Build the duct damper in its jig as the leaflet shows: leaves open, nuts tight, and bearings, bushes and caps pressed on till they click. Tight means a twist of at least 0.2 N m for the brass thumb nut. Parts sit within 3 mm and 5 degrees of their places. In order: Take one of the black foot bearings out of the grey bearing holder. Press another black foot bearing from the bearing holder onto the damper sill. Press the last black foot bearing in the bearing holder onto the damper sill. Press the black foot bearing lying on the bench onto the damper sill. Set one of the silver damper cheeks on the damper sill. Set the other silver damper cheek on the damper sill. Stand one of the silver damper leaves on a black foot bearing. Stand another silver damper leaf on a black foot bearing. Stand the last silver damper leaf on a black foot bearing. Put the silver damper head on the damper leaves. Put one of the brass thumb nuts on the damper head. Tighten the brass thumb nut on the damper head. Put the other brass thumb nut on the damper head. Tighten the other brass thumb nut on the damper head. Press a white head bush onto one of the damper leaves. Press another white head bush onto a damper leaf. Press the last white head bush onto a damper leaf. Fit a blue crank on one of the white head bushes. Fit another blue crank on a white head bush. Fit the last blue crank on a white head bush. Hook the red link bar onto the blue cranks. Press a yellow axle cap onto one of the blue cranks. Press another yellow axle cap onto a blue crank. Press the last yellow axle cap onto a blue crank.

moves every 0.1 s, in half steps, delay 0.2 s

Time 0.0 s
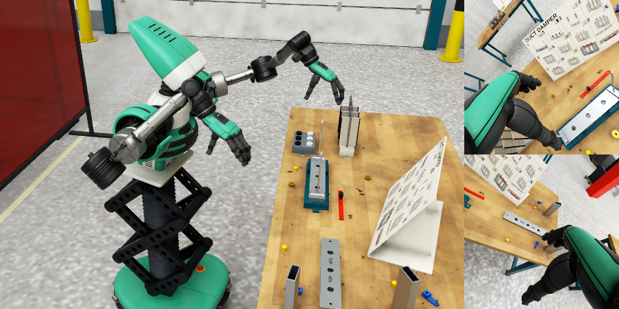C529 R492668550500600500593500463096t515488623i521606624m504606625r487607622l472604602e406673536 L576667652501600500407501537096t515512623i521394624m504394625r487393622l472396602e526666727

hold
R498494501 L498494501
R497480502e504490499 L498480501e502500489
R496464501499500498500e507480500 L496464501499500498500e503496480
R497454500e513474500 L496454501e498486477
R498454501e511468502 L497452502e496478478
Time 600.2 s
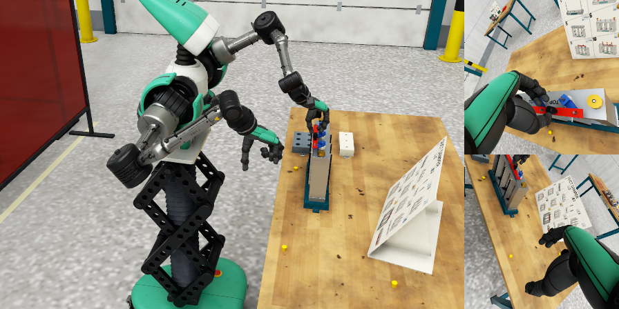C529 R520666537500600500581500559068t515507624i524590625m506591625r490540566l479539559e430660524 L568683631502600509407505463018t515470624i524437625m506437625r490460566l479461559e527614699

R542570529502454499500t500511500i500488500m500488500 L484472592498526501500e476484621
R528590521502454499500t500509500i500488500m500488500 L481478607497530502500e466496641
R518602514502456499500t500501500i500496500m500495500 L478482614497534502500e454514652
R516604511502456499500t500503499i500498499m500498499r500500499l500500499 L477484615497536502500e441532655
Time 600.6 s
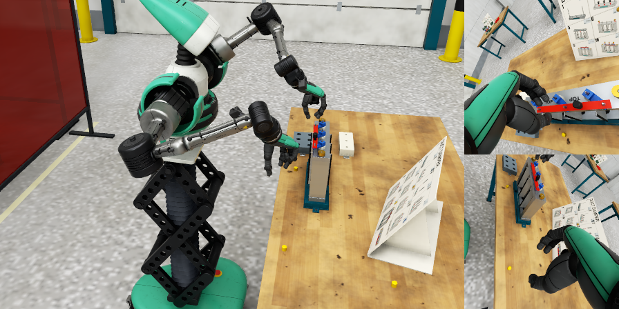C529 R529678543500600500561500579041t515520624i524576625m506577625r490540566l479539559e438653522 L565677646503600507403505478018t515470624i524437625m506437625r490460566l479461559e522611724

R516608511502456499500t501500500i500498500m500498500r500500501l501500500 L478488617497534502500e429556651
R516606511502454499500t500503500i500496500m500495500r500500501e557486499 L479486616497534502500e417576640
R516606511502454499500t500503500l500500501e567498502 L481486617500534503500e408596627
R516608511502454499500i500499500m500499500r500500499e575502506 L481484617500534503500e402612606
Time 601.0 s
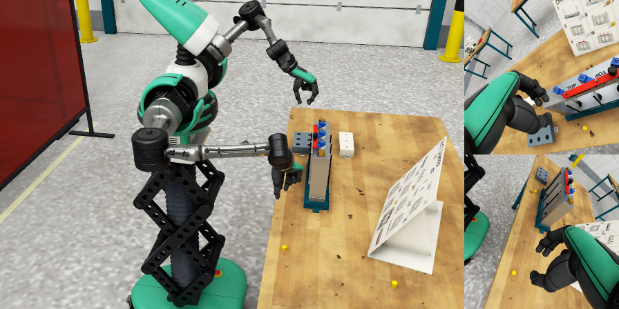C529 R533701545499600500532500595034t515523624i524571625m506572625r490540566l479539559e448649522 L560673671504600504400504504018t515470624i524437625m506437625r490460566l479461559e507622756

R516606508500456497500t500507499i500497500m500498499r500500497l500500498e578508511 L479486616498534504500
R513602508500460497500t500499500i500501500m500499500r500500499l501500500e571520514 L479486616498536504500
R512596509500466500500t500503500i500498500m500497500l500500499 L479486618501536504500
R509582506500474500500t500498501i500500501m500500501r500500501l500500501 L481484617501534504500
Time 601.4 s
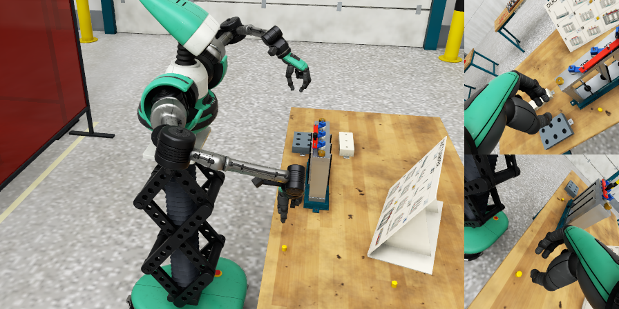C529 R537725548500600500499500600025t515528624i524568625m506568625r490540565l479539559e464651524 L556670696504600501404503529018t515470624i524437625m506437625r490460566l479461559e486647774

R507564502499482498500i500499500r500500501 L481486617499534506500e447584502
R503540500m500501500 L481484617498536504500e458566497
R501524502499498498500t500499500 L480484613498534504500e468536497
Ri500501500 L482486599501528504500
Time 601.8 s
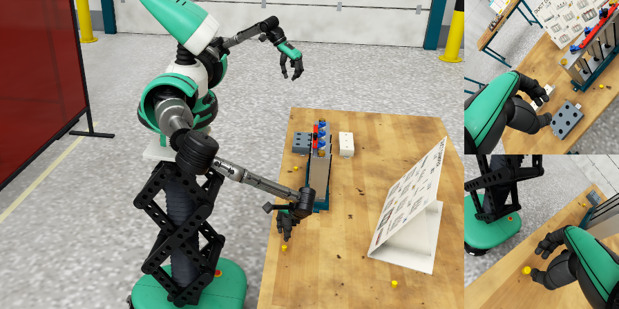C529 R539741549500600500481500598026t515527625i524567625m506568626r490540566l479539559e473656527 L551668720502600500415502553018t515470624i524437625m506437625r490460566l479461559e472666776

L486490581501524504500
L492490556500518503500
L495494534501510502500
L498496517
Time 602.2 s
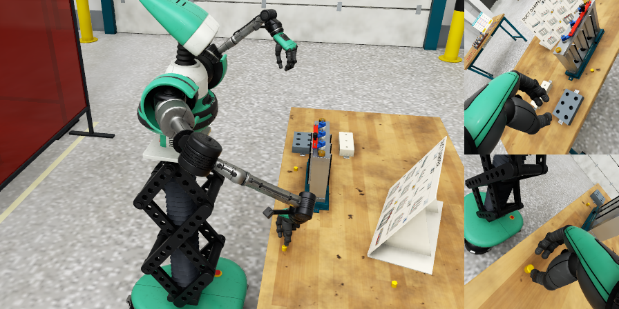C529 R539743549500600500481500598027t515526624i524568625m506568625r490540566l479539560e474657528 L547665740501600499427501569018t515470624i524437625m506437625r490460566l479461559e469669776

R499500498
hold
R500500500
hold
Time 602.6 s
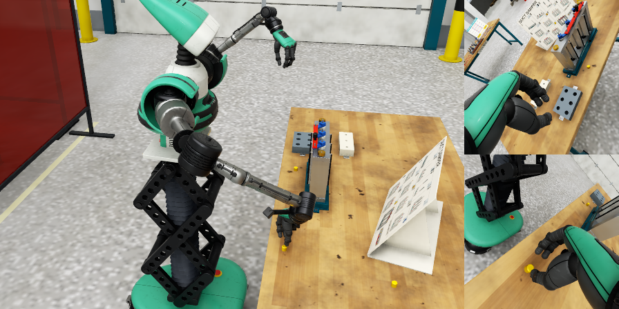C529 R539743549500600500481500598027t515526624i524568625m506568625r490540566l479539560e474657527 L547665743501600500429501571018t515470624i524437625m506437625r490460566l479461559e469669776

R500500500
R499502496
R498504494
R497506492
R497506492
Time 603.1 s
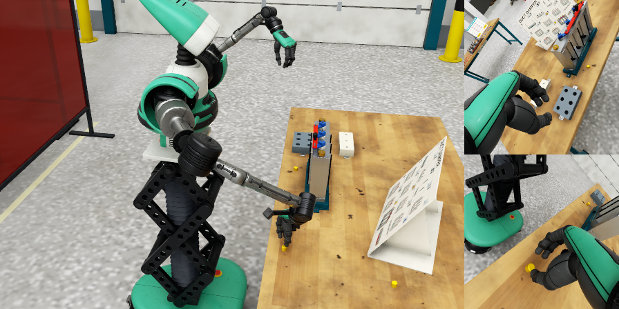C529 R539743548500600500481500598027t515526624i524568625m506568625r490540566l479539560e474657528 L547665743500600500429501571018t515470624i524437625m506437625r490460566l479461559e469669776

R497506492 L500500500
R498508494
R498508497
R500508500
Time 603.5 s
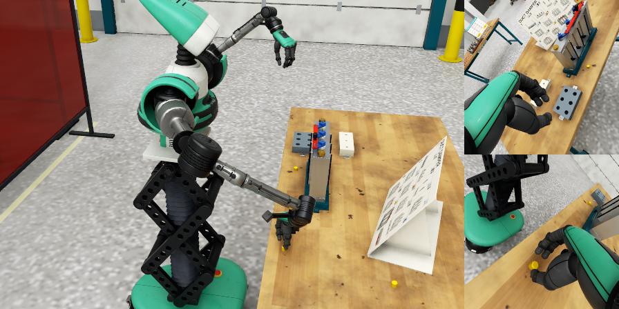C529 R538745547500600500481500598027t515526624i524568625m506568625r490540566l479539560e474658528 L547665743500600500429501571018t515470624i524437625m506437625r490460566l479461559e469669776

R500510500
R500510500
R502510499
R503510500
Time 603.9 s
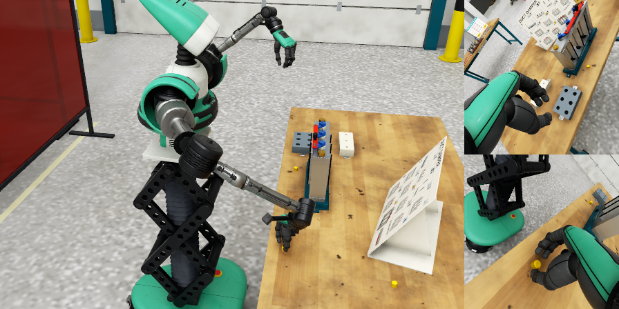C529 R538747547500600500481500598027t515526624i524568625m506568625r490540566l479539560e474659528 L547665743500600500429500571018t515470624i524437625m506437625r490460566l479461559e469669776

R503510500
R503510500
R503510500
R503510500e514500505
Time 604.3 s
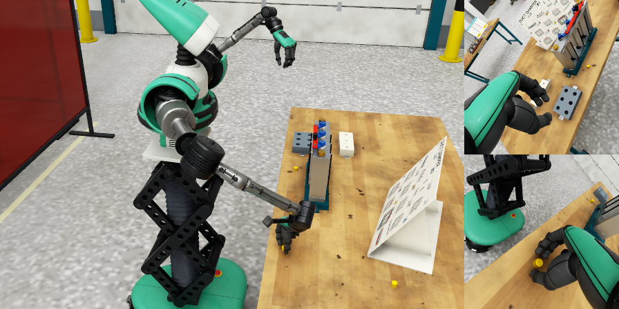C529 R539749547500600500481500598027t515526624i524568625m506568625r490540566l479539560e476660529 L547665743500600500429501571018t515470624i524437625m506437625r490460566l479461559e469669776

R500500500
R497498500e493504498
Rt499500500
hold
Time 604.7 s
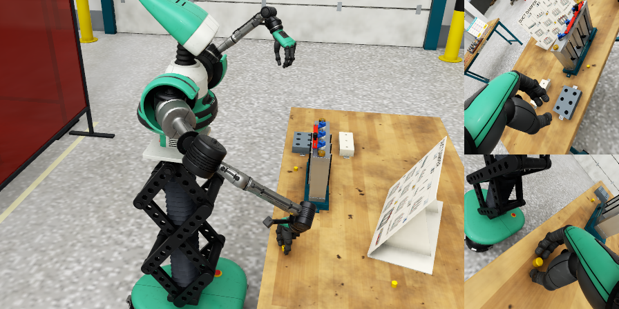C529 R539750547500600499481501598027t515526624i524568625m506568625r490540566l479539560e476660529 L547665743500600500429501571018t515470624i524437625m506437625r490460566l479461559e469669776

R500500500
hold
Rt500503500i500498500m500498500
Rt500505500i500495500m500495500
Rt500505500
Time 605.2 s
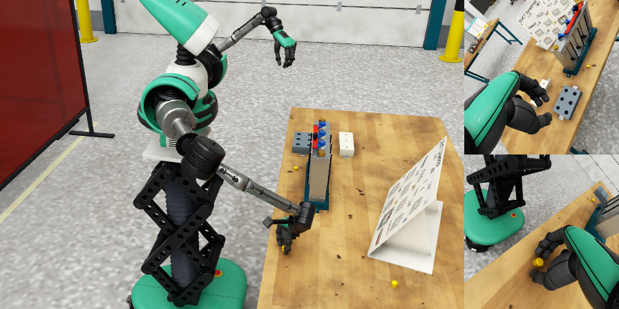C529 R539750547500600500481500598026t515526624i524567625m506567625r490540566l479539560e476660529 L547665743500600500429501571018t515470624i524437625m506437625r490460566l479461559e469669776

Rt500505500i500495500m500495500
Rt500505500i500495500m500495500
Rt500505500i500495500m500495500
R500500500t500505500i500495500m500495500
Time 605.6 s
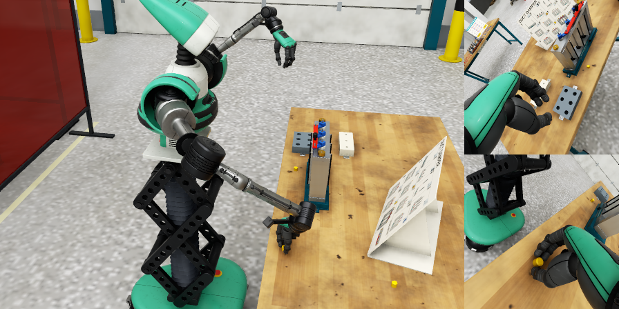C529 R539750547500600500481501598014t515532625i524561625m506561625r490540566l479539560e476660529 L547665743500600500429501571018t515470624i524437625m506437625r490460566l479461559e469669776

Ri500495500m500495500
Rt500503499i500499500m500499500
Rt500508497i499498498m500498498r500500499l500500499
Rt501513496i499496498m500496497r500500497l501500497
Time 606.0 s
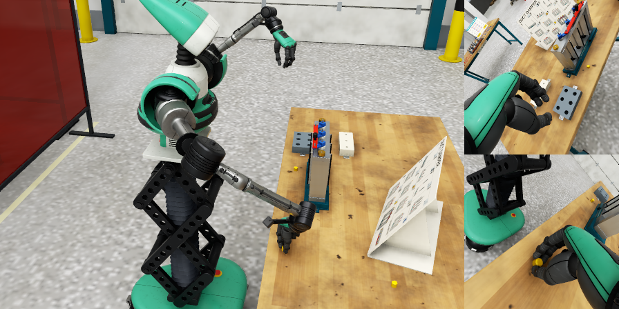C529 R539750547500600500481500598009t515533625i524557626m506557626r490540566l479539560e476660529 L547665743500600500429501571018t515470624i524437625m506437625r490460566l479461559e469669776

Rt501514496i498494498m500494497
Rt501513496r500500497l501501497
Ri499493497r500500497l501501497
Rr500500497
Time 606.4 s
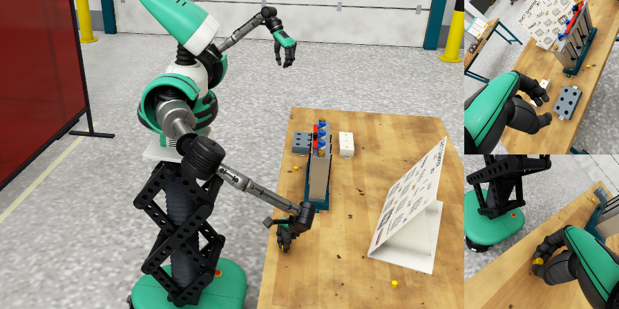C529 R539750547500600500481500598007t516536624i523558626m506557625r490540563l479539556e476660529 L547665743500600500429501571018t515470624i524437625m506437625r490460566l479461559e469669776

Ri499493498r500500497l500500498
hold
Ri498494498r500501497l500500498
hold
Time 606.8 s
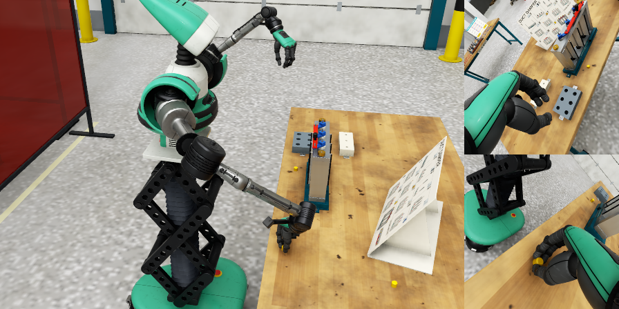C529 R539750547500600500481500598007t516536624i524557625m507557625r490540559l479540553e476660529 L547665743500600500429501571018t515470624i524437625m506437625r490460566l479461559e469669776

hold
Rr500501499l500501499
hold
R500498500
Rr499501499l500501499
hold
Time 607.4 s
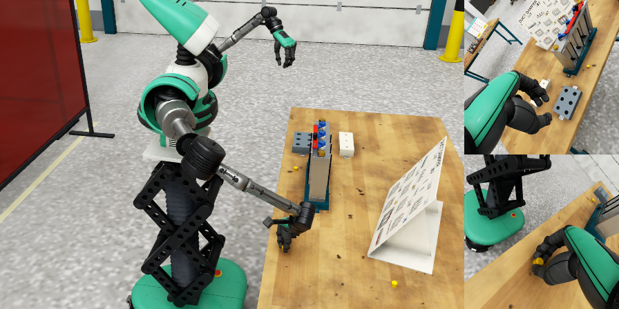C529 R539750547500600500481500598007t516536624i524558625m507557625r490542556l478542551e476660529 L547665743500600500429501571018t515470624i524437625m506437625r490460566l479461559e469669776

hold
R500492500
R500484500
R501468504
R503452510
R510434523500502500500
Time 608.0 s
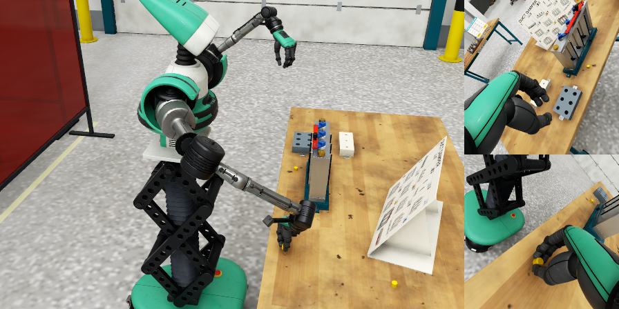C529 R539747547500600500481500598007t516536624i524558625m507557625r490542556l478542551e475659528 L547665743500600500429500571018t515470624i524437625m506437625r490460566l479461559e469669776

R513422538500504500500
R520412553501506502500e495468496
R524410562501506502500e503468500
R527410570500508500500e504470502
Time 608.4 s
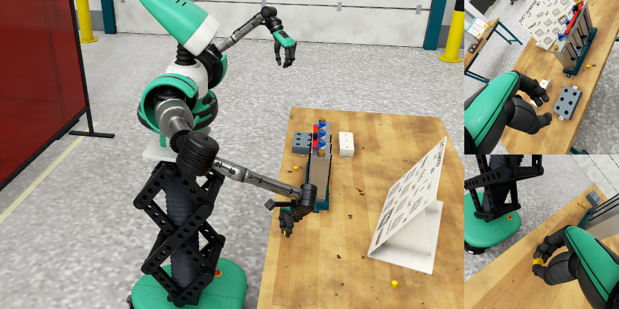C529 R541732553501600500483500599007t516536624i524558625m507557625r490542556l478542551e472653527 L547665743500600500429500571018t515470624i524437625m506437625r490460566l479461559e469669776

R527408572500508500500e512468506
R527408572500508500500
R526408571500508500500
R526410571500508500500
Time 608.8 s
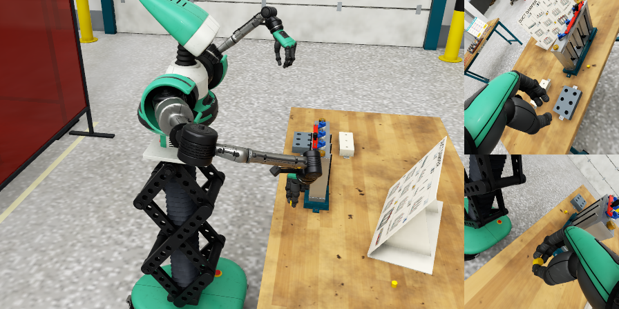C529 R547712568500600500489500599007t516536624i524558625m507557625r490542556l478542551e474646528 L547665743500600500429501571018t515470624i524437625m506437625r490460566l479461559e469668776

R529410571501508502500e533464520
R528414574501508502500
R531420577500508500500
R533436583499508498500
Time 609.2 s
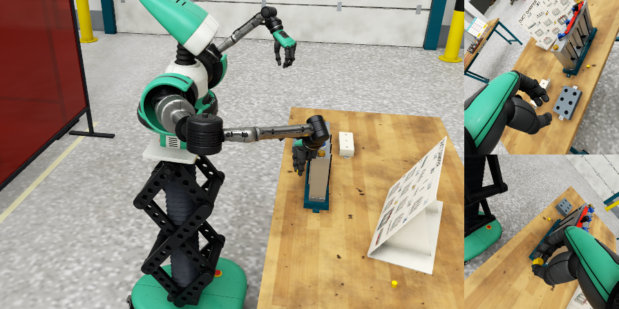C529 R552693584500600500495500600007t516536624i524558625m507557625r490542556l478542551e480639532 L547665743500600500429500571018t515470624i524437625m506437625r490460566l479461559e469669776

R533454590500508500500e547468540
R537472600502508499500e552474546
R539488606502508499500e554480552
R542498609502508499500e557484559
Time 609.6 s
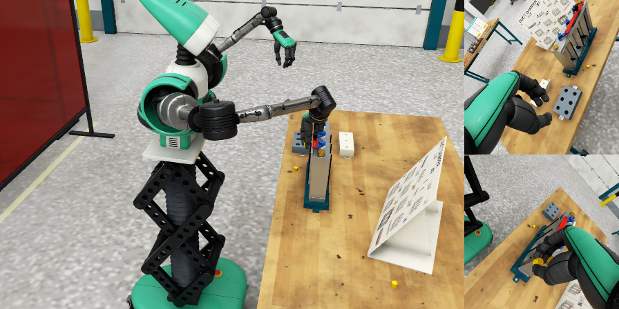C529 R559681603499600500500500600007t516536624i524558625m507557625r490542556l478542551e491633540 L547665743500600500429500571018t515470624i524437625m506437625r490460566l479461559e469668776

R541500612499508498500
R541500612499508498500
R541502612502508499500t500512496m499493497r500501500e553494580
R541500612502508499500e548494587
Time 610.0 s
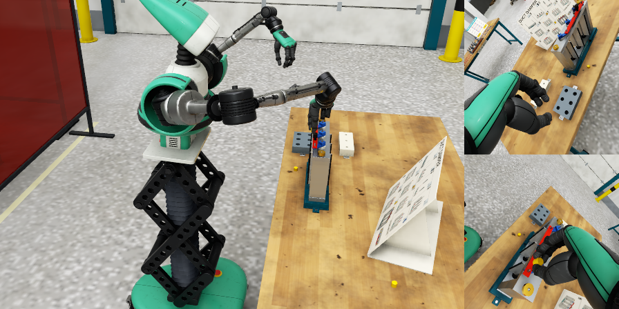C529 R567680626499600499506501600007t516536624i524558625m507557625r490542556l478542551e503630555 L547665743500600500429500571018t515470624i524437625m506437625r490460566l479461559e469668776

R541500612500508497500e543500590
R540506603500508497500e538512587
R534514592500508497500e532524579
R527522570500506497500
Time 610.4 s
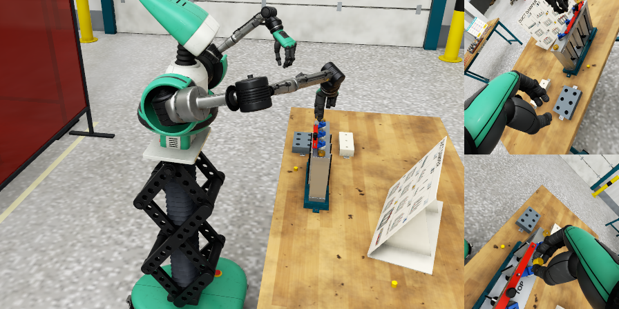C529 R576680651499600500512500599007t515536624i524557625m506557625r490543556l478542551e513631575 L547665743500600500429500571018t515470624i524437625m506437625r490460566l479461559e469669776

R519524548
R511522524500502497500
R504518509
R500510500
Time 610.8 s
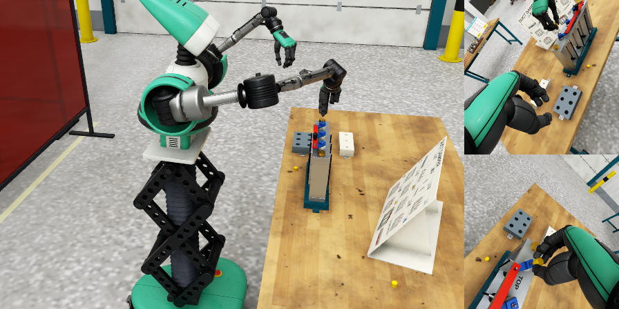C529 R580684665499600500515500599007t515536624i524557625m506557625r490543556l478542551e517635585 L547665743500600500429500571018t515470624i524437625m506437625r490460566l479461559e469669776

R499504498
hold
hold
hold
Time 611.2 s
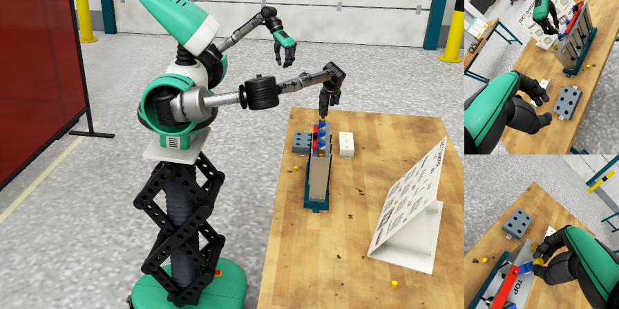C529 R581686665500600500516500599007t515536624i524557625m506557625r490543556l478542551e517636585 L547665743500600500429501571018t515470624i524437625m506437625r490460566l479461559e469669776

R500502497
R499502496503500500500
R498504494
R496506495504500499500
R499508498
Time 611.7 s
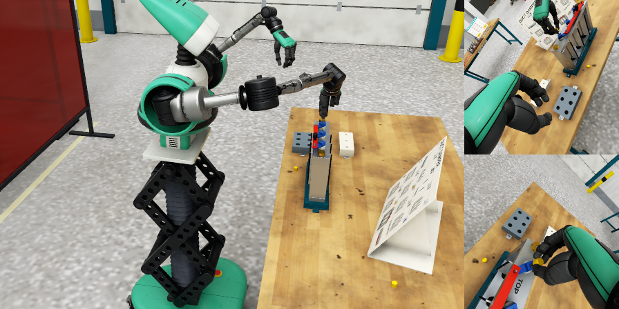C529 R581687664500600501516499599007t515536624i524557625m506557625r490543556l478542551e517637584 L547665743500600500429501571018t515470624i524437625m506437625r490460566l479461559e469669776

R502506499t499511496m500494497
R503506500
R501506502
R501506502
